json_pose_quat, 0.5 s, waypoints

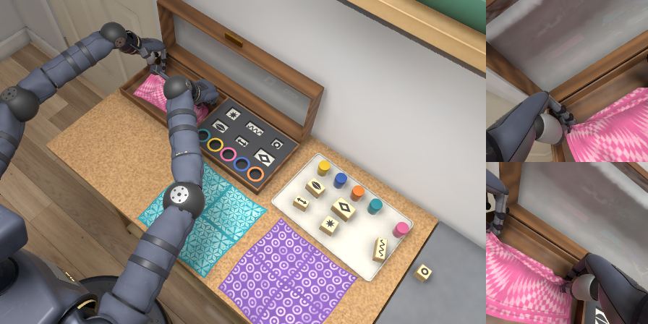R 734 54 29, 1 10 -99, 100 -9 0, 0, tips 15 43 125, 16 59 126, 7 45 62, -11 43 56, -22 42 51. L 775 248 27, -1 -13 -99, -100 9 0, 0, tips 12 -45 121, 25 -46 124, 6 -56 123, -10 -43 56, -22 -42 51. Base. Camera 123 -504 1081, 43 27 -86, 57 -82 2
{"right": {"position": [0.734, 0.054, 0.029], "rotation": [0.036, -0.736, -0.675, -0.038], "gripper": 0.000, "thumb": [0.015, 0.043, 0.125], "index": [0.016, 0.059, 0.126], "middle": [0.007, 0.045, 0.062], "ring": [-0.011, 0.043, 0.056], "little": [-0.022, 0.042, 0.051]}, "left": {"position": [0.775, 0.248, 0.027], "rotation": [0.050, 0.673, -0.736, 0.044], "gripper": 0.000, "thumb": [0.012, -0.045, 0.121], "index": [0.025, -0.046, 0.124], "middle": [0.006, -0.056, 0.123], "ring": [-0.010, -0.043, 0.056], "little": [-0.022, -0.042, 0.051]}, "base": [0.000, 0.000, 0.000]}

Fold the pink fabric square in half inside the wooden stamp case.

{"right": {"gripper": 0.024, "thumb": [0.015, 0.019, 0.124], "index": [0.015, 0.075, 0.125], "middle": [0.006, 0.044, 0.070], "ring": [-0.010, 0.040, 0.065], "little": [-0.021, 0.039, 0.059]}, "left": {"rotation": [0.049, 0.674, -0.736, 0.044], "gripper": 0.033, "thumb": [0.016, -0.021, 0.125], "index": [0.024, -0.070, 0.126], "middle": [0.007, -0.072, 0.126], "ring": [-0.010, -0.041, 0.063], "little": [-0.021, -0.040, 0.057]}}
